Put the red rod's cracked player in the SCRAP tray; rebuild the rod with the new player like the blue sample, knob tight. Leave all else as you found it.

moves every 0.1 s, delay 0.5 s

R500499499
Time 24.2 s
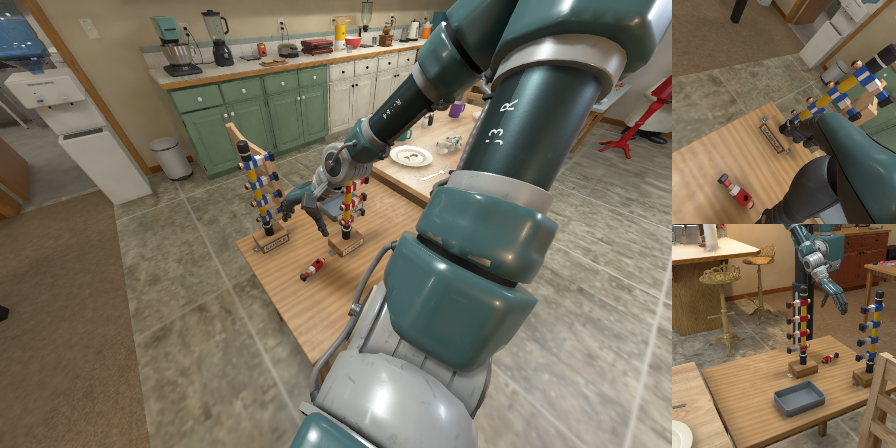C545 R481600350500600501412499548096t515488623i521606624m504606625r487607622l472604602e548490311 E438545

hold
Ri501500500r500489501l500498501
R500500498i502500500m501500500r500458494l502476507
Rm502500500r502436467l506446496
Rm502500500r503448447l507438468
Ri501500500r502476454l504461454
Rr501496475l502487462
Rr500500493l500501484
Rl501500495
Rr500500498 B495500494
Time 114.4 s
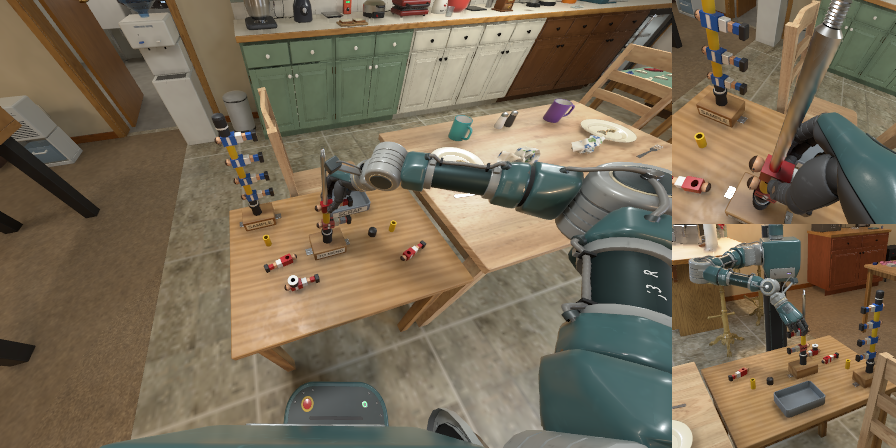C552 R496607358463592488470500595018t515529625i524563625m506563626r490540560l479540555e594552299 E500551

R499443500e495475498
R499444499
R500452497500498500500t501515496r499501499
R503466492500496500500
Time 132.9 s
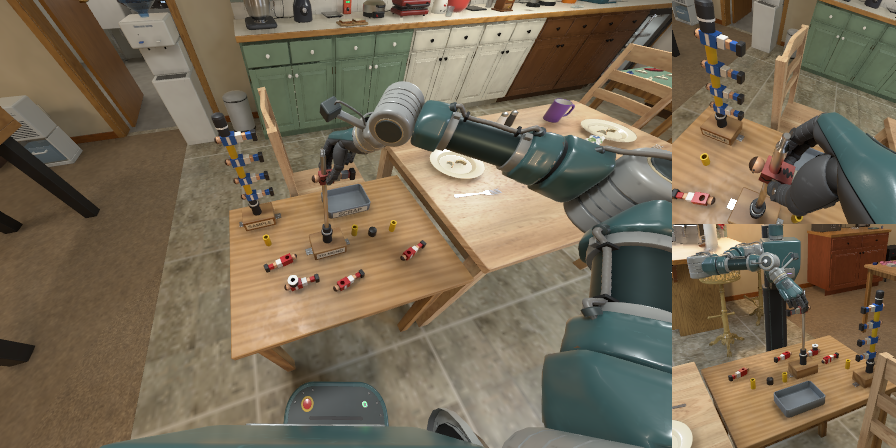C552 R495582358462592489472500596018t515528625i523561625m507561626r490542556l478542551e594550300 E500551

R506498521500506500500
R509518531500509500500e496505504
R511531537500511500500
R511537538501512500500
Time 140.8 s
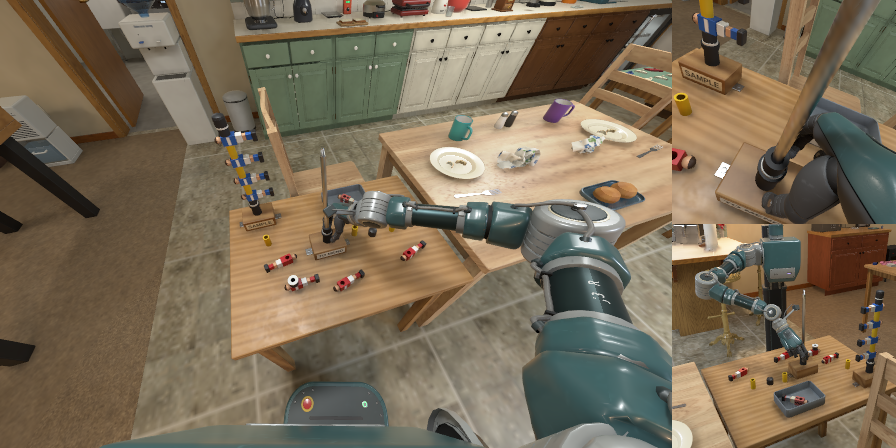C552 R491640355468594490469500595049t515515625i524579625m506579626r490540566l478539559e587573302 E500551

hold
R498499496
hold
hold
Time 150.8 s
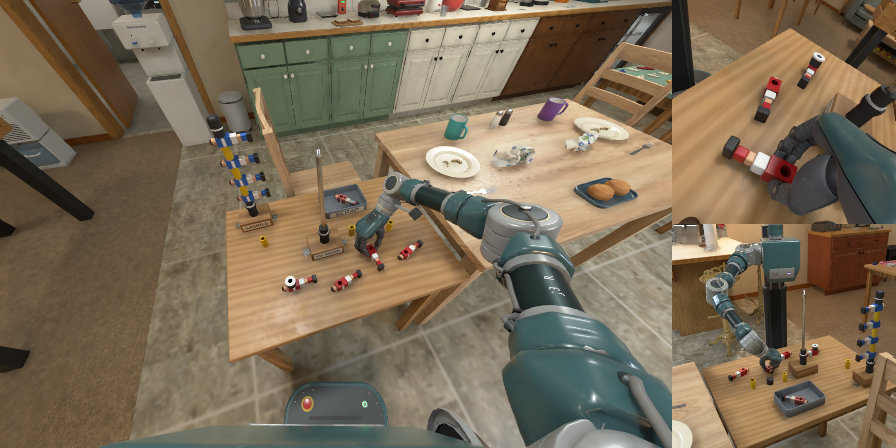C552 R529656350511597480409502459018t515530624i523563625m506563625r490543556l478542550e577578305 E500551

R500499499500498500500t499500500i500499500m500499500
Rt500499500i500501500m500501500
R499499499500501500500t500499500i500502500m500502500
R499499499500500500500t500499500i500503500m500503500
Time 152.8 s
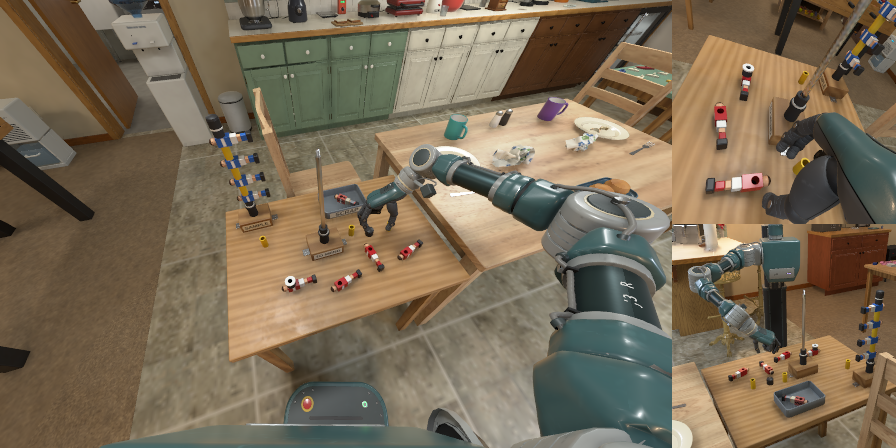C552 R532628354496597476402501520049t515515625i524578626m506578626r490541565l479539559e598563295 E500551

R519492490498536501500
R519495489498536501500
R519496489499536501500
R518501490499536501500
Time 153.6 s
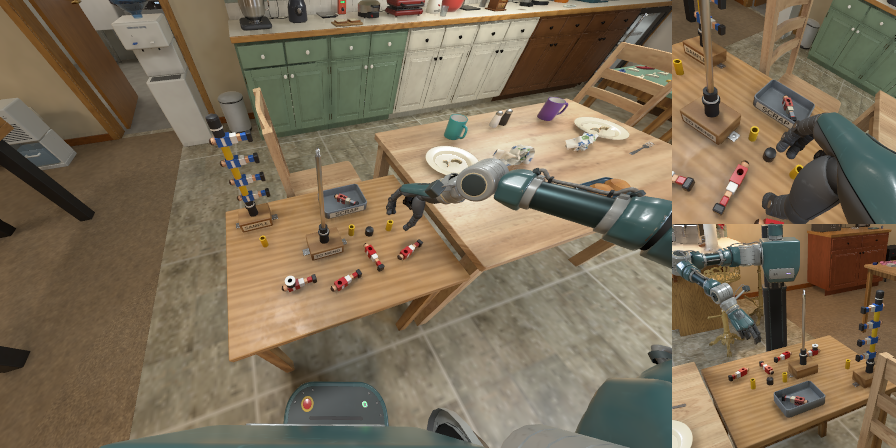C552 R546616349473596490466500594049t515515625i524578626m506579626r490540566l479539559e618551269 E500551

R496525494501537502500e492511520
R482527492501537501500
R472528491501536501500
R464530490502536501500
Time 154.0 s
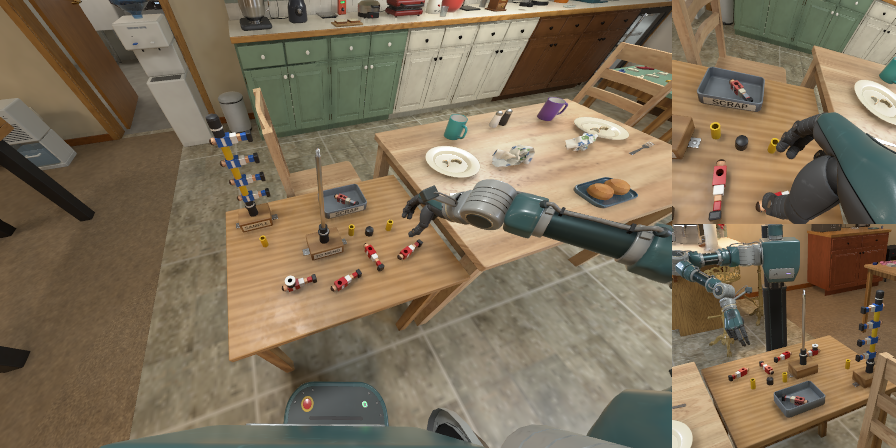C552 R553621347468595505516501599049t515515625i524578626m506579626r490540566l479539559e621554263 E500551

R461529489502534500500
R466524490502529500500e453533545
R474518492501522500500e462524531
R486510495501512500500
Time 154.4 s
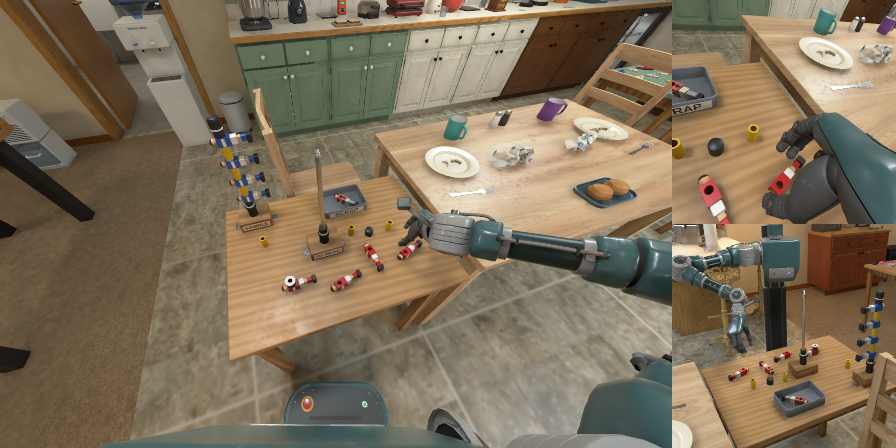C552 R548633345472593522562500578049t515515625i524578626m506579626r490540566l479539559e614561276 E500551

R494503498500504500500
hold
hold
R497508504t500503500i500497500m500497500
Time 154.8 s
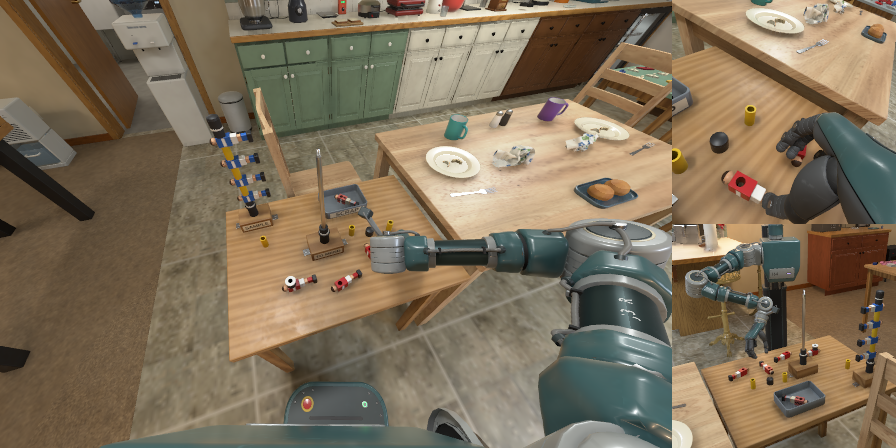C552 R535642342482592535589500546049t515515625i524578626m506579626r490540566l479539559e597574294 E500551

R494518509t500505500i500494500m500494500
R492526512t500505500
R492526514500499500500t500505500i500494500m500494500
R493523511t500505500i500494500m500494500e488509505
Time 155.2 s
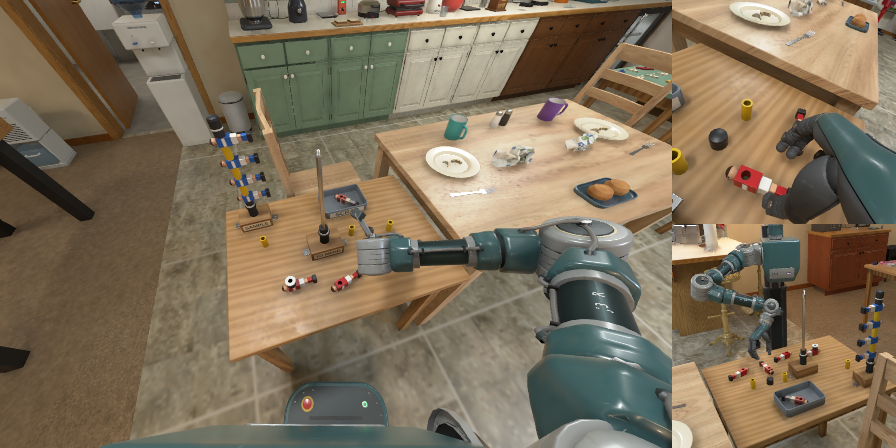C552 R534644342483592535590500543049t515515625i524578626m506579626r490540566l479539559e594575296 E500551

R495518509i500494500m500494500
R497510504t500505500i500494500m500494500
Rt500505500i500494500m500494500
Rt500505500i500494500m500494500
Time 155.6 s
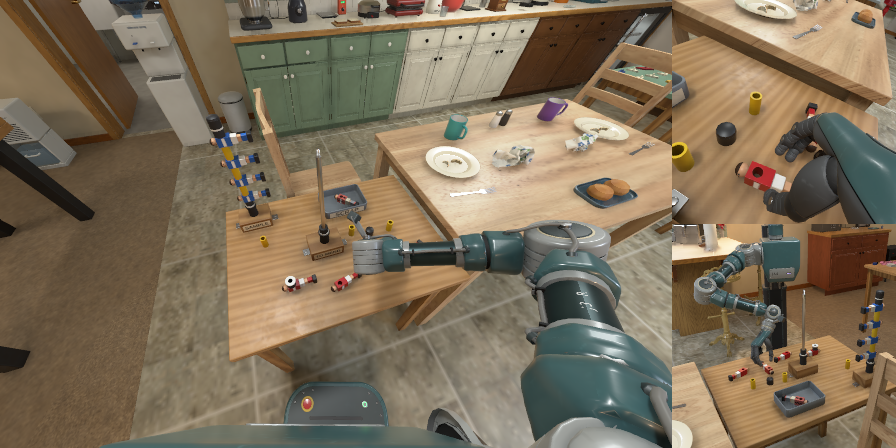C552 R531653347483592535590500544038t515520625i524572626m506572626r490540566l479539559e590580297 E500551

Rt500506500i500494500m500494500
Rt500501500i500493500m500494500
Rt500505499i500497499m500498499
Rt501511497i499496498m500497498r500500498l500501498
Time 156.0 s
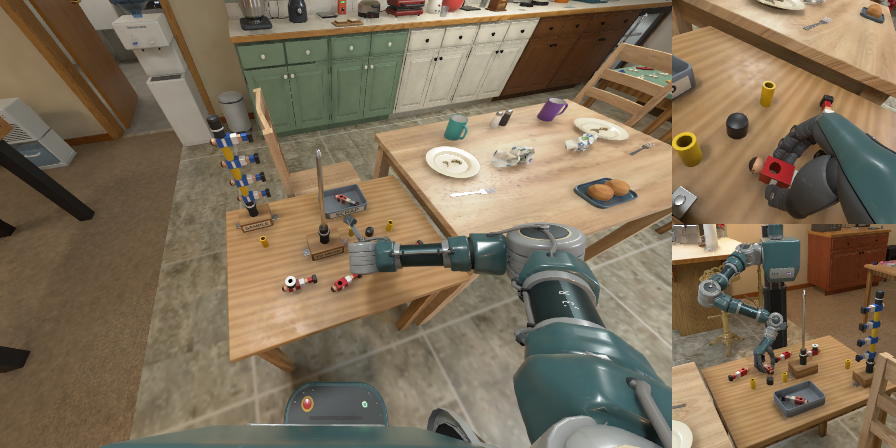C552 R530658349483592535590500544025t515525625i524565626m506565626r490540566l479539559e587582298 E500551

Rt502517495i499496497m500496496r500500497l501500497
Ri499495498m500495497
Rt501515496i499492498m500492497r500500497l501500497
R499497499r500500497
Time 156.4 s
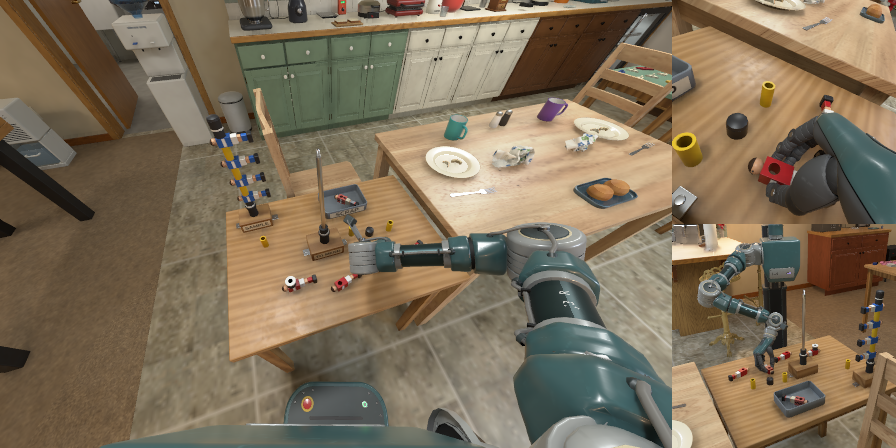C552 R530658349483592535590500544020t515525625i524560626m506560626r490540566l479539559e587582298 E500551

R499486500l500500498
R499473500500499500500r500500497l500500498
R498461499500496500500e511480500
R497455498500492500500r500501497l500501498e514474499
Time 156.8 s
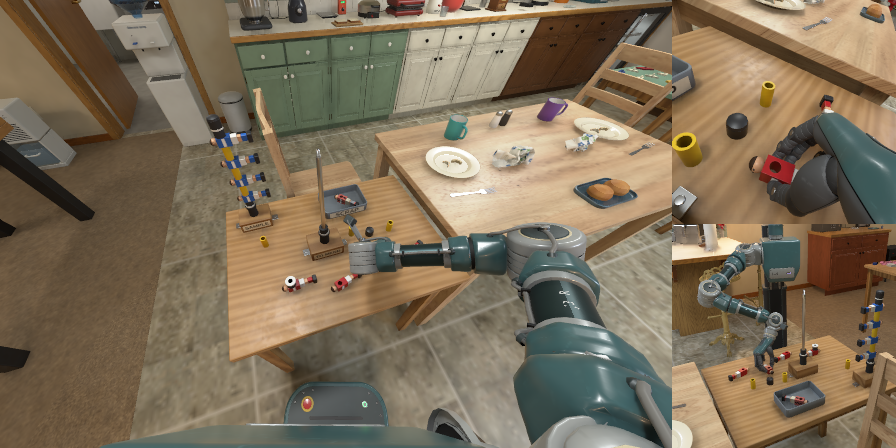C552 R530658349483592535590500544018t515529624i524562626m507562625r490540563l479539556e587582298 E500551

R495453499500487500500e518470496
R495454498500483500500e519470492
R494455498500481500500t502514496r500501498l500501499e520472489
R493456498500481500500e519473488
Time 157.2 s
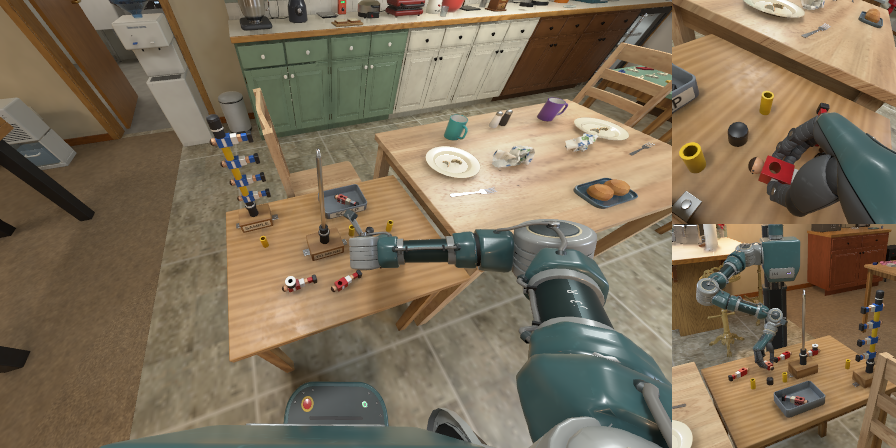C552 R530651349483592535589500545018t515528624i524561626m507561626r490540560l479539554e589580298 E500551

R492456499500481500500e518475487
R492455500500480500500e516475486
R491454500500480500500m499493497r499502499l500501499e516474486
R490452501500481501500
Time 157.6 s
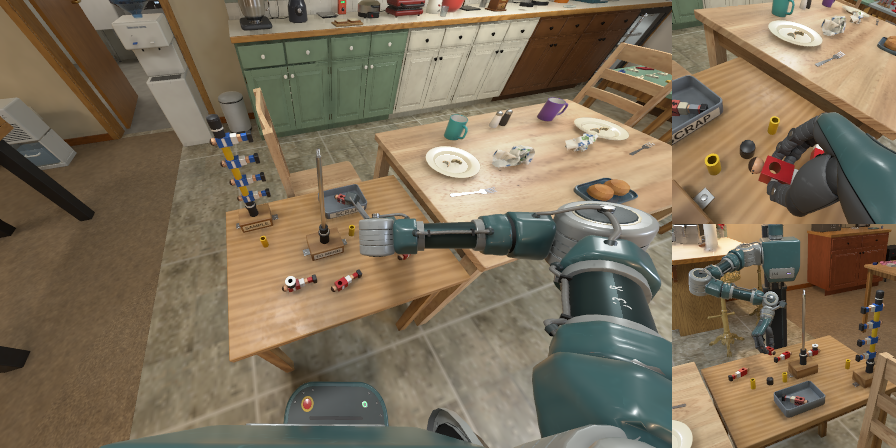C552 R528629348475592530577500564018t515528624i524561626m507561626r490541557l479540552e597566296 E500551

R489451502500481501500
R488450503500481500500
R487448504500481500500e505477492
R486447505500481500500e503477494
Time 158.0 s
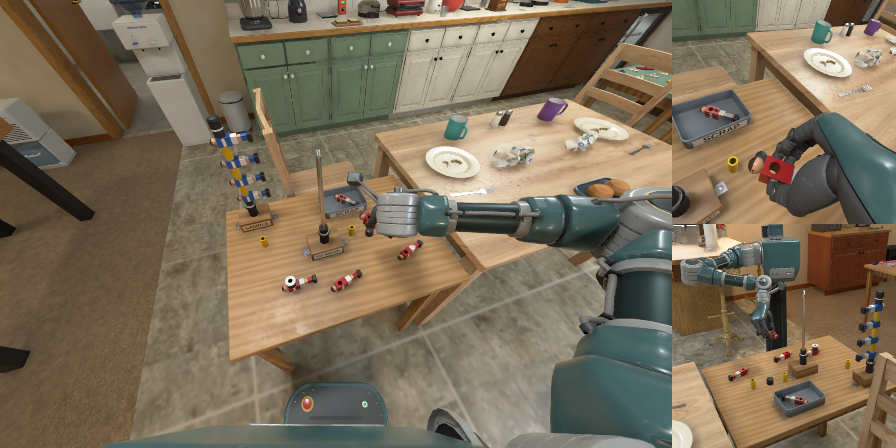C552 R525611348468592521556500583018t516528624i524561626m507561626r490542556l478541551e603555291 E500551

R486447506500481501500e500479496
R484449506500480501500e496481500
R479452507500480500500
R473457508500481500500
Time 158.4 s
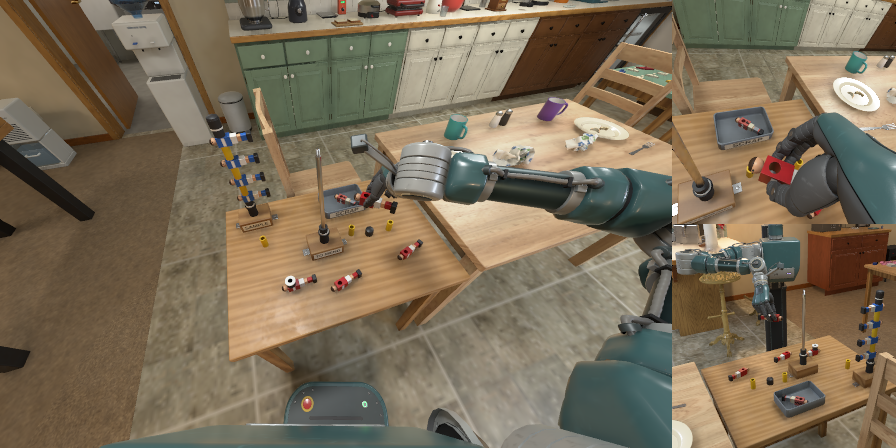C552 R520590349464592512532500595018t515528624i524561626m506561626r489543556l478542551e606546287 E500551

R465466509500481500500
R460473511501481500500
R461481510501483500500
R467488508500487501500
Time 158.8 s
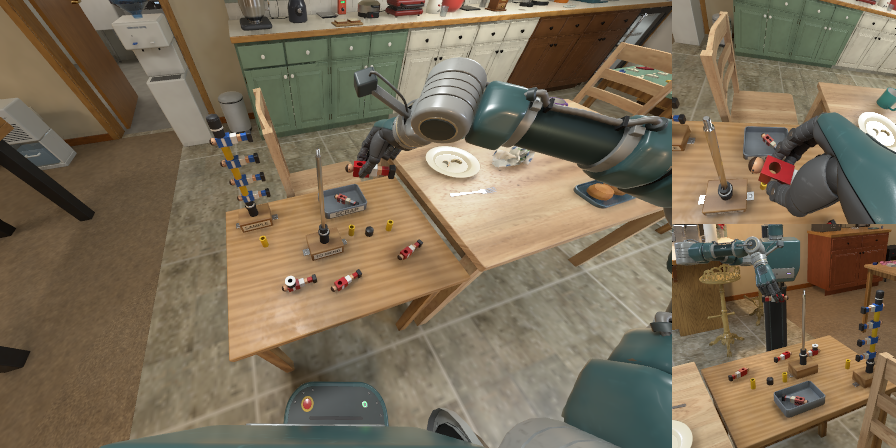C552 R513569351461592501504500600018t515528624i524561626m506561626r489543556l478542551e604537288 E500551

R478501504500492501500
R488511502500496500500e495504505
R496512500
hold
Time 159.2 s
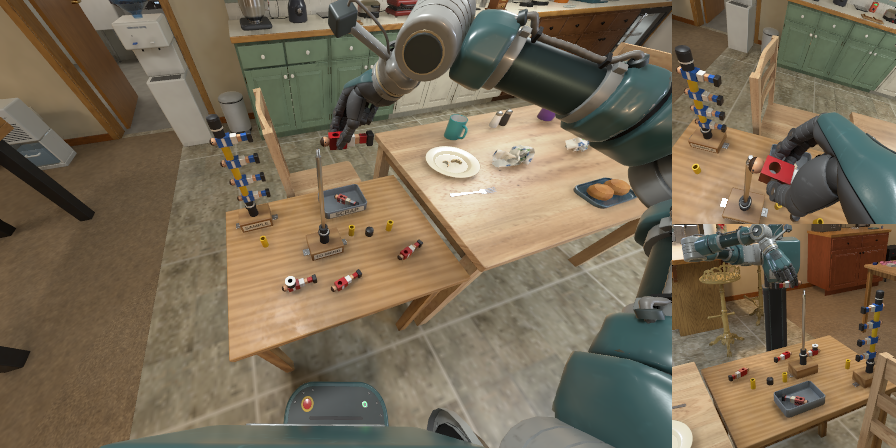C552 R499557355463592491478500598018t515528624i524561626m506561626r489543556l478542551e593533297 E500551

hold
hold
R499501499
R500503499501501501500
